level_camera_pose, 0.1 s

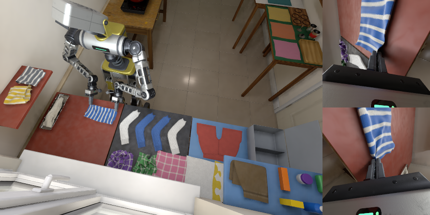R -572 1178 607, -20 67 -71, -18 -74 -64, 3. L -352 1178 547, -20 67 -72, 18 74 64, 3. Base. Camera 1980, 2 90 44, 100 -2 0
R357795402480567429482426436003 L412794387480567428518574564003 B500500500

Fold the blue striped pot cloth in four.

R357795402480567429482426436006 L412794387480567428518574564006 B488500500
